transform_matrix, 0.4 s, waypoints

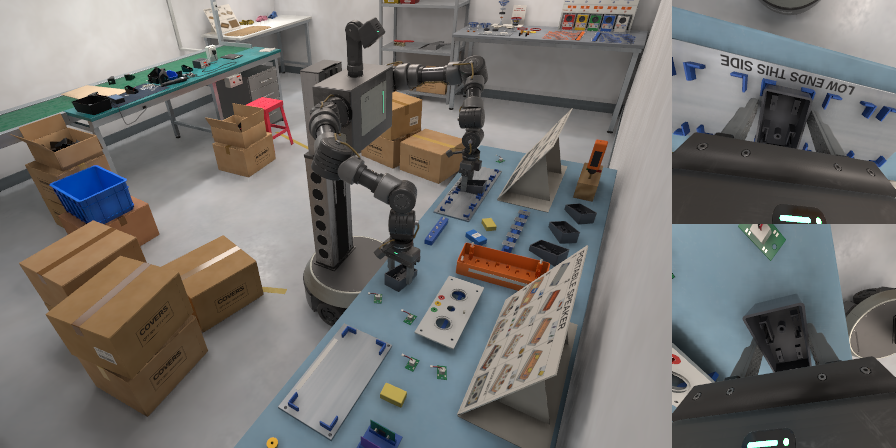R 516 -556 22, 0 0 -100, -98 19 0, 57. L 525 79 30, 0 0 -100, 2 100 0, 70. Base. Camera 917 -1480 931, -46 68 -57, 85 53 -6
right matrix: -0.189 -0.982 0.004 0.516 -0.982 0.189 -0.002 -0.556 0.001 -0.004 -1.000 0.022; gripper: 0.057
left matrix: -1.000 0.021 0.003 0.525 0.021 1.000 -0.002 0.079 -0.003 -0.002 -1.000 0.030; gripper: 0.070
base: 0.000 0.000 0.000

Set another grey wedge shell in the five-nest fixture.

right matrix: -0.172 -0.985 0.001 0.517 -0.985 0.172 -0.002 -0.551 0.001 -0.002 -1.000 0.083; gripper: 0.046
left matrix: -1.000 0.021 0.004 0.523 0.021 1.000 -0.003 0.085 -0.004 -0.003 -1.000 0.087
